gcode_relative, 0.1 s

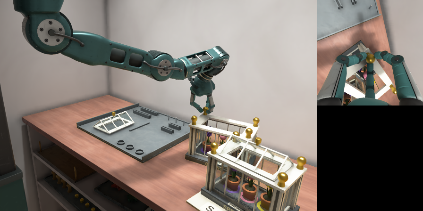R 683 -99 186, 35 2 -94, 62 -76 22, 22, tips 0 -19 153, 18 10 153, -15 9 153. Base. Camera -224 -667 573, 69 64 -34, 69 -73 2

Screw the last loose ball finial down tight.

G91 G1 X0.0 Y0.0 Z0.0 A0.0 B0.0 C-5.6 S5.1
M100 (thumb) 0.0 2.8 -1.2
M100 (index) -3.7 -2.3 -1.8
M100 (middle) 3.4 -2.1 -2.5
